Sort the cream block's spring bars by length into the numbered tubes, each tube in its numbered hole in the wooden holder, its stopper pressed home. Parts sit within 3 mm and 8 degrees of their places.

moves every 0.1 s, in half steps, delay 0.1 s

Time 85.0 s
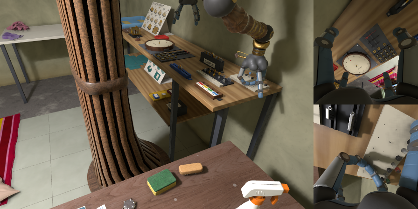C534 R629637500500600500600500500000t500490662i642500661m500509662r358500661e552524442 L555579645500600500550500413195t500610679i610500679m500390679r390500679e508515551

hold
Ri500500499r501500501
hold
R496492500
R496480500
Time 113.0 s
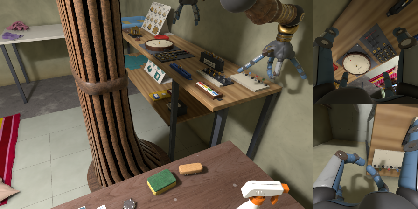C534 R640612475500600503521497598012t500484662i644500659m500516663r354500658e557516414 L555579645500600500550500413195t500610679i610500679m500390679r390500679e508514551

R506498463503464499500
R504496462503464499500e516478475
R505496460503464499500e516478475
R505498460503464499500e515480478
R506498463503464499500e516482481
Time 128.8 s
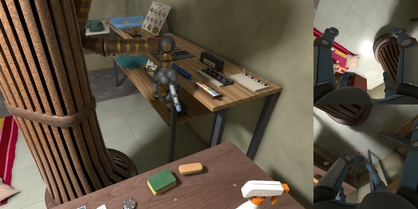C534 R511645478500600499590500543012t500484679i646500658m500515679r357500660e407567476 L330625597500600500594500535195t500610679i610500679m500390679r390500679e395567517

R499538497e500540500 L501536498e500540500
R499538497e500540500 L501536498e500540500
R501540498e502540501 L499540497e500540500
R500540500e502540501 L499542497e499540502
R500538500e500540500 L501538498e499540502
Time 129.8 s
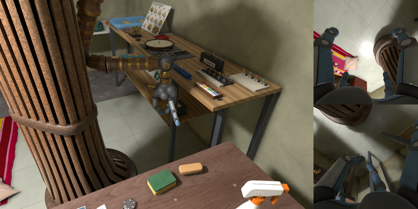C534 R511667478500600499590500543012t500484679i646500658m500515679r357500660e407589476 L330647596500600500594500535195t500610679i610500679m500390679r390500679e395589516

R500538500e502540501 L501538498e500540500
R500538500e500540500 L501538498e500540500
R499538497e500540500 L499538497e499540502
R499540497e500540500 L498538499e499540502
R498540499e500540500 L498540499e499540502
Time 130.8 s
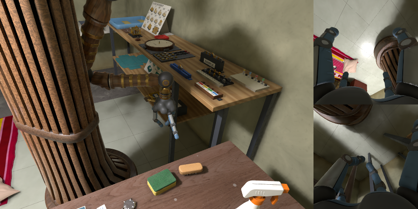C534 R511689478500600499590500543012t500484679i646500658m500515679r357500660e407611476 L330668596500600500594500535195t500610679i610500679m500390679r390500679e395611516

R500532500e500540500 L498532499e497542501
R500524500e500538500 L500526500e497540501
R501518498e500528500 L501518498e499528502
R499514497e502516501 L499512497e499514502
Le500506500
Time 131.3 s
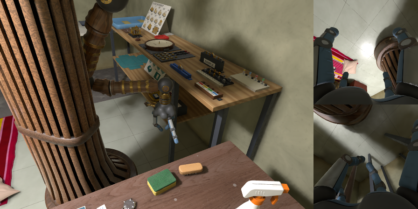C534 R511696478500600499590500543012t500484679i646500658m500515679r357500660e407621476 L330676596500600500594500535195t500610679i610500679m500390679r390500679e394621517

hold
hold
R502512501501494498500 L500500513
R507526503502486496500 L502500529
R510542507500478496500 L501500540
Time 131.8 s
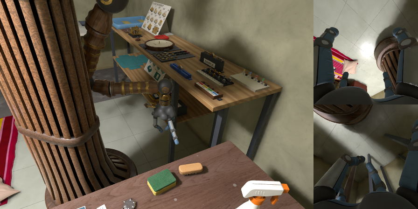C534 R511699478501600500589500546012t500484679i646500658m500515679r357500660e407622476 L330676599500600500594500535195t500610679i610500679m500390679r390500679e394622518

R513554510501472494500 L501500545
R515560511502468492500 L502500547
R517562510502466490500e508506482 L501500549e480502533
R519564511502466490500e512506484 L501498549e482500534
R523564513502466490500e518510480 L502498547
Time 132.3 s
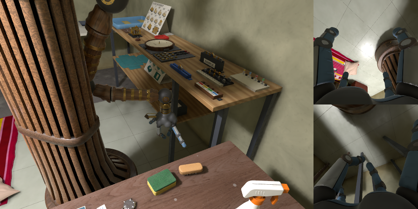C534 R516714481507600502572494570012t500484679i646500658m500515679r357500660e409623470 L330676612500600499594500535195t500610679i610500679m500390679r390500679e389622527

R535564521503468488500e528512478 L504498548
R547564527504468486500e538516480 L504500548
R560558532503472484500e549520485 L504500548
R575550537504478482500e557522491 L503498546
R584538542506486483500 L501496540
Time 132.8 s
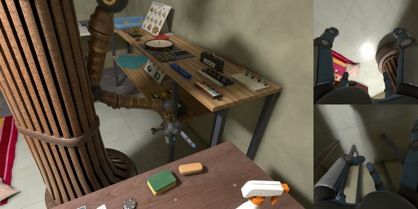C534 R529732489517598507547485587012t500484679i646500658m500515679r357500660e419627465 L331676625500600499594500535195t500610679i610500679m500390679r390500679e387620538

R588530543506490483500 L500498533
R590526544506492483500 L500500518
R590526544506494483500
R590526544506494483500 L501498498
R588524543506492483500
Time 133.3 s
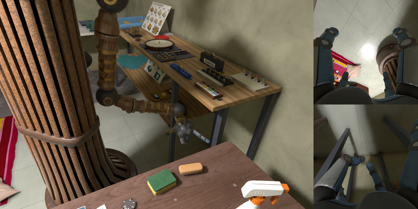C534 R553741501531594514536475590012t500484679i646500658m500515679r357500660e438633464 L331676631500600500594500535195t500610679i610500679m500390679r390500679e387617544

R587524541506492483500
R580522537505494485500
R559516530505496489500
R537508520503496493500
R518502508
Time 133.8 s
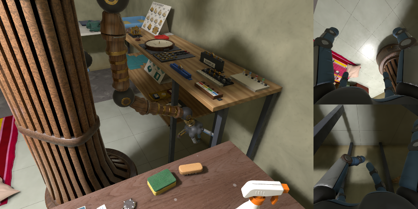C534 R574747511541589519527468591012t500484679i646500658m500515679r357500660e458634465 L332676631500600500594500535195t500610679i610500679m500390679r390500679e387617544

hold
hold
hold
hold
R501502498 L499502497
R500508500e501510503 L499508497e499508502
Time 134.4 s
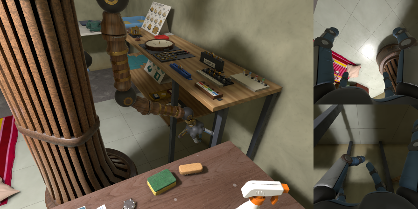C534 R575747512542588520526467591012t500484679i646500658m500515679r357500660e461634465 L331676631500600500594500535195t500610679i610500679m500390679r390500679e387617544

R498514499e499518502 L498516499e501518503
R498522499e498526499 L498522499e501524503
R499526502e500530500 L498528499e501528503
R501534498e500536500 L498534499e499534502
R499540497e502540501 L500540500e499540502
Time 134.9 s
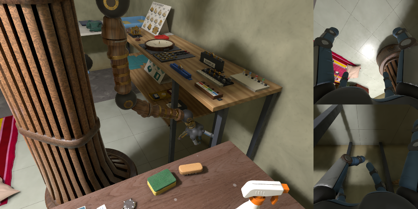C534 R575752512542588520526467591012t500484679i646500658m500515679r357500660e461640465 L331682631500600500594500535195t500610679i610500679m500390679r390500679e387622544

R498544499e503542499 L501546498e500542500
R498550499e507542499 L499550497e498542499
R500546500e506540501 L498548499e498542499
R500542500e504540502 L498544499e499540502
R501538498e502540501 L498538499e499540502
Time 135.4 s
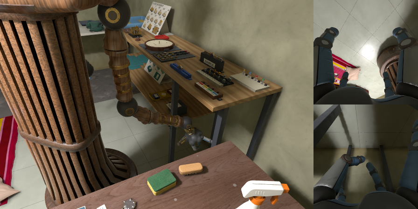C534 R575766512542589520526467591012t500484679i646500658m500515679r357500660e462651465 L332695631500600500594500535195t500610679i610500679m500390679r390500679e386634544

R500538500e500540500 L498538499e499540502
R500538500e500540500 L498540499e501540503
R500538500e501542498 L499540497e502540501
R501540498e501542498 L499540497e500542500
R500538500e500542500 L498540499e499542502
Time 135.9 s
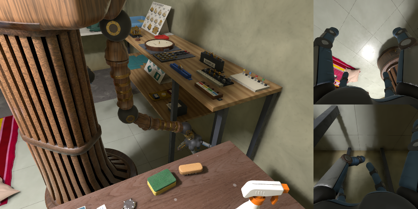C534 R575777512542588520526467591012t500484679i646500658m500515679r357500660e462662465 L331706631500600500594500535195t500610679i610500679m500390679r390500679e386645544

R498540499e500542500 L498540499e499540502
R498538499e500540500 L498540499e501540503
R500540500e502540501 L498542499e499540502
R501540498e502540501 L500540500e499540502
R501538498e500540500 L501538498e502540501
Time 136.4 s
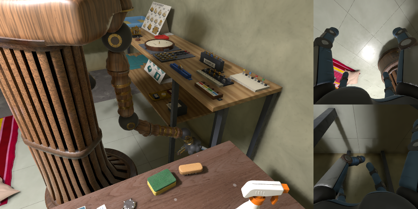C534 R575788512542588520526467591012t500484679i646500658m500515679r357500660e462674465 L331718631500600500594500535195t500610679i610500679m500390679r390500679e386657544

R498536499e498542499 L499536497e502540501
R498540499e500542500 L498540499e499542502
R499540502e500542500 L498542499e499542502
R500540500e503542499 L498544499e499542502
R500540500e501542498 L500540500e501540503
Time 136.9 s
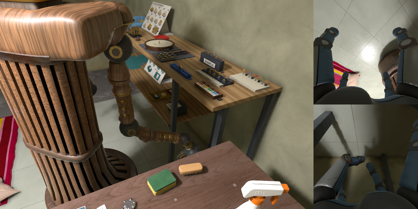C534 R575800512542588520526467591012t500484679i646500658m500515679r357500660e462685465 L331729631500600500594500535195t500610679i610500679m500390679r390500679e386669544

R500540500e502542501 L500540500e502540501
R500542500e502542501 L499542497e500542500
R499540497e500542500 L499542497e500542500
R500538500e500542500 L498540499e499542502
R500540500e500542500 L500540500e499540502
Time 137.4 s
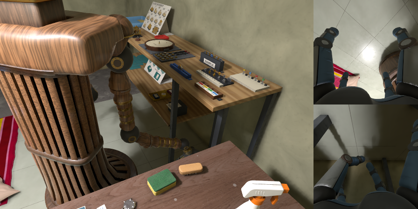C534 R575811512542588520526467591012t500484679i646500658m500515679r357500660e462697465 L331741631500600500594500535195t500610679i610500679m500390679r390500679e387680544

R500540500e500542500 L500542500e499540502
R500542500e503542499 L500542500e500542500
R500540500e500542500 L498540499e499542502
R500540500e500542500 L498540499e500542500
R499540497e500542500 L498540499e500540500
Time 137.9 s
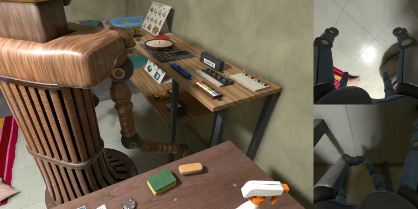C534 R575823512542588520526467591012t500484679i646500658m500515679r357500660e462709465 L331752631500600500594500535195t500610679i610500679m500390679r390500679e386692544

R498540499e500540500 L499542497e500540500
R500540500e500540500 L501542498e500540500
R500540500e501542498 L500540500e499540502
R500538500e500542500 L498540499e501540503
R500536500e497542501 L498536499e501540503
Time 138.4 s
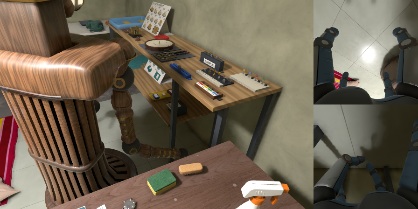C534 R575835512542588520526467591012t500484679i646500658m500515679r357500660e462720465 L331764631500600500594500535195t500610679i610500679m500390679r390500679e386703544

R501530498e494542499 L500530500e501540503
R500524500e494536499 L500524500e501534503
R498518499e498524499 L500518500e501522503
R498510499e501512498 L500512500e499510502
R499504502
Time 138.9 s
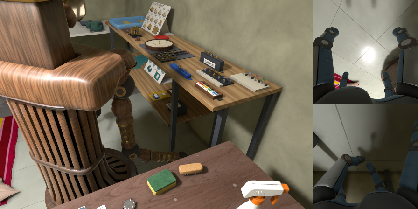C534 R575843512542588520526467591012t500484679i646500658m500515679r357500660e460730465 L331772631500600500594500535195t500610679i610500679m500390679r390500679e387713544

hold
R500500500
hold
hold
B502498500
B507491500
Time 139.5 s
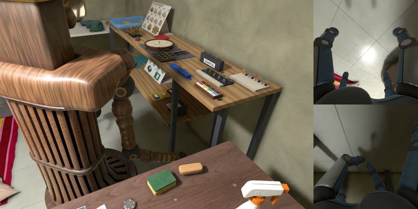C534 R575843512542588520526467591012t500484679i646500658m500515679r357500660e461731465 L331772631500600500594500535195t500610679i610500679m500390679r390500679e387713544

B516481500
B525470499
B532462499
B536456499
B538454500
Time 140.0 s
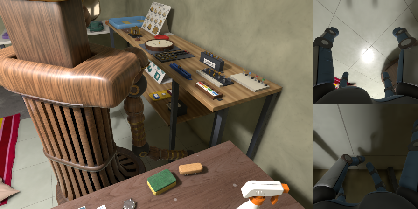C534 R593843518542588520526467591012t500484679i646500658m500515679r357500660e476731470 L349773638500600500594500534195t500610679i610500679m500390679r390500679e402713550

B538454499
B536456499
B532461499
B526468500
R498496499501500498500 B518478500
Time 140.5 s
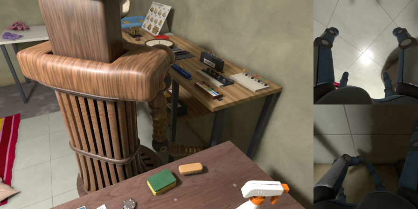C534 R622844528542589520526467591012t500484679i646500658m500515679r357500660e505731481 L379772649500600500594500534195t500610679i610500679m500390679r390500679e432713560

B510488500
hold
R500496500
hold
hold
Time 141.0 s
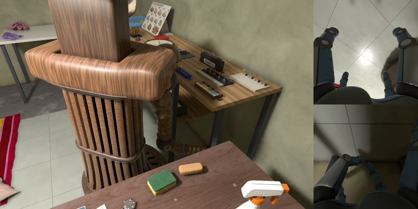C534 R628843530543588520526467591012t500484679i646500658m500515679r357500660e512731484 L384772650500600500594500534195t500610679i610500679m500390679r390500679e439713563

hold
hold
hold
R505498504504508502500
R507500508506518505500
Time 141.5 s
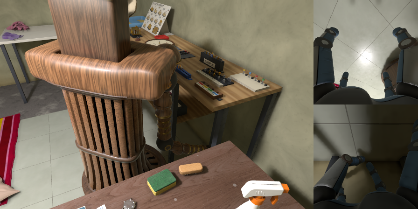C534 R628843530543588520527467590012t500484679i646500658m500515679r357500660e513731484 L384772650500600500594500534195t500610679i610500679m500390679r390500679e439713563

R512502512510526507500
R513502515514530509500
R515502516514530509500
R513502515513530510500
R516500514514530509500
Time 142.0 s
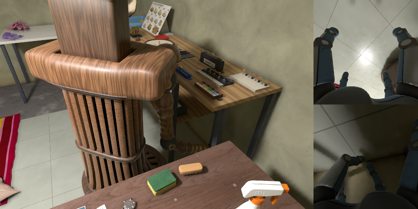C534 R631844534541589519552460576012t500484679i646500658m500515679r357500660e518730485 L384772650500600500594500534195t500610679i610500679m500390679r390500679e439713563

R513502515512530508500
R515502516512532508500
R515502516513532510500
R517504517513530510500
R515510516514530509500
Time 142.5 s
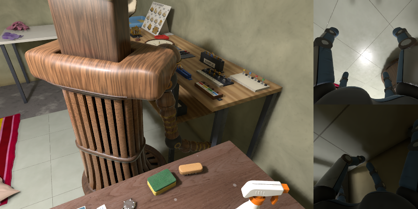C534 R635846538538591517575458552012t500484679i646500658m500515679r357500660e527729486 L384772650500600500594500534195t500610679i610500679m500390679r390500679e439713563

R516518514512526508500
R515526511508520506500
R512530508505512503500
R508530506
R505528503
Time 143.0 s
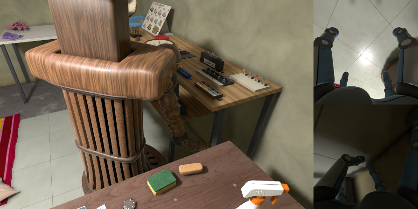C534 R639853541537591517585459533012t500484679i646500658m500515679r357500660e538727490 L384772650500600500594500534195t500610679i610500679m500390679r390500679e439713563

R504524502
R502512501
hold
hold
hold
hold
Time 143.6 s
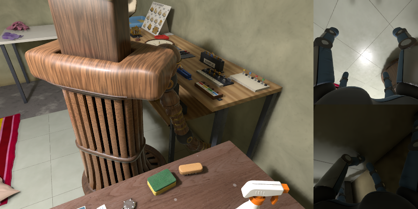C534 R640857542537591518585459533012t500484679i646500658m500515679r357500660e544725492 L384772650500600500594500534195t500610679i610500679m500390679r390500679e439713563

hold
hold
R502496501
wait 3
R498502499
R498506499
R498506499
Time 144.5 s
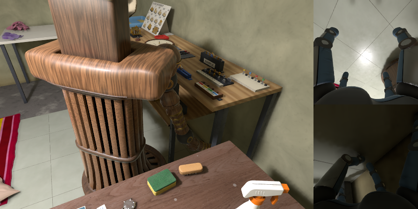C534 R640858542537591518585459533012t500484679i646500658m500515679r357500660e545724493 L384772650500600500594500534195t500610679i610500679m500390679r390500679e439713563

R498504499
R498502499
hold
hold
R494496499
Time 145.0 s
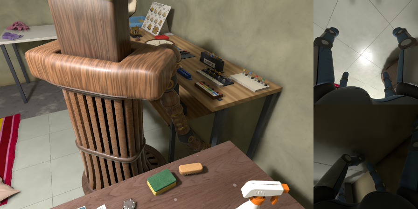C534 R640859542537591518585459533012t500484679i646500658m500515679r357500660e546724493 L384772650500600500594500534195t500610679i610500679m500390679r390500679e439713563

R487496499
R484498497
R485498495500500500500
R485498495
R484498497
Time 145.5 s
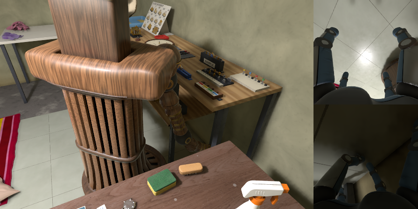C534 R636859541537591518585459533012t500484679i646500658m500515679r357500660e542725492 L384772650500600500594500534195t500610679i610500679m500390679r390500679e439713563

R482498496
R484498497
R484498497
R486498498
hold
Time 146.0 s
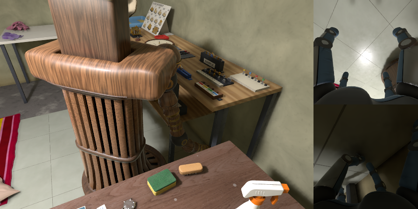C534 R632859540537591518585459533011t500484679i646500658m500515679r357500660e536727490 L384772650500600500594500534195t500610679i610500679m500390679r390500679e439713563

hold
hold
R498498499
hold
hold
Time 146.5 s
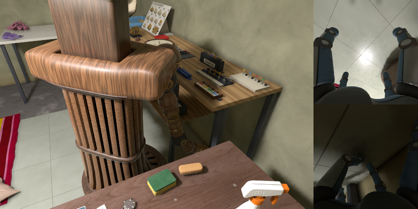C534 R631859540537591518585459533011t500484679i646500658m500515679r357500660e535727490 L384772650500600500594500534195t500610679i610500679m500390679r390500679e439713563

hold
R495498497
R489498495
R486498493
R487498494
